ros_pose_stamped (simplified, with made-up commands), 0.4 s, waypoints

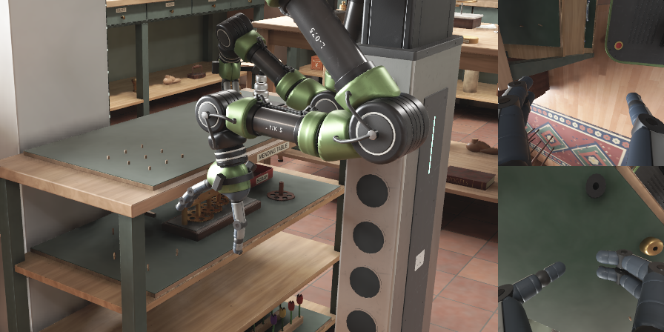R 496 -298 74, 1 -1 -100, -70 72 -2, 38, tips 0 -28 130, 12 27 131, -12 27 131. L 175 216 -8, 39 -2 -92, -92 5 -39, 126, tips 0 75 145, 12 -74 147, -12 -74 147. Base. Camera -633 1328 565, 52 -80 -31, -83 -55 3
right_pose: {position: {x: 0.4956, y: -0.2980, z: 0.0744}, orientation: {x: -0.377, y: 0.926, z: -0.009, w: 0.004}}
right_gripper: {position: 0.0383}
right_thumb: {thumb_x: 0.0000, thumb_y: -0.0283, thumb_z: 0.1296}
right_index: {index_x: 0.0115, index_y: 0.0271, index_z: 0.1307}
right_middle: {middle_x: -0.0115, middle_y: 0.0271, middle_z: 0.1308}
left_pose: {position: {x: 0.1754, y: 0.2161, z: -0.0082}, orientation: {x: -0.676, y: 0.710, z: -0.142, w: 0.137}}
left_gripper: {position: 0.1261}
left_thumb: {thumb_x: 0.0000, thumb_y: 0.0752, thumb_z: 0.1454}
left_index: {index_x: 0.0115, index_y: -0.0741, index_z: 0.1465}
left_middle: {middle_x: -0.0115, middle_y: -0.0741, middle_z: 0.1465}
base: {forward: 0.0000, left: 0.0000, turn_left: 0.000}

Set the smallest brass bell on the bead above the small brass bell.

right_pose: {position: {x: 0.4103, y: -0.1976, z: 0.0397}, orientation: {x: -0.377, y: 0.926, z: -0.005, w: 0.002}}
right_gripper: {position: 0.0386}
right_thumb: {thumb_x: 0.0000, thumb_y: -0.0284, thumb_z: 0.1297}
right_index: {index_x: 0.0115, index_y: 0.0274, index_z: 0.1310}
right_middle: {middle_x: -0.0115, middle_y: 0.0269, middle_z: 0.1310}
left_pose: {position: {x: 0.1750, y: 0.2162, z: -0.0082}, orientation: {x: -0.676, y: 0.710, z: -0.143, w: 0.136}}
base: {forward: 0.0000, left: -0.0001, turn_left: 0.000}
